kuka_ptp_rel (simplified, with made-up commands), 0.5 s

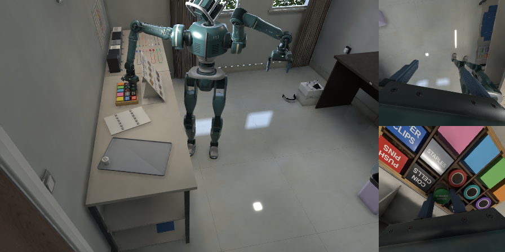R joints 37 105 -101 96 -75 27 -3, 135 -600 851, 0 0 -100, -28 -96 0, 38. L joints 140 -10 110 108 44 71 99, 313 475 1216, 0 0 -100, 0 -100 0, 110. Torso joints 501. Base. Camera 1738 120 1984, -73 -11 -68, -15 99 0

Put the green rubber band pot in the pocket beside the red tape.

R: PTP_REL {A1 -0.03, A2 -0.11, A3 -0.05, A4 -0.09, A5 0.07, A6 -0.09, A7 -0.04}
R: GRIP(53.2)
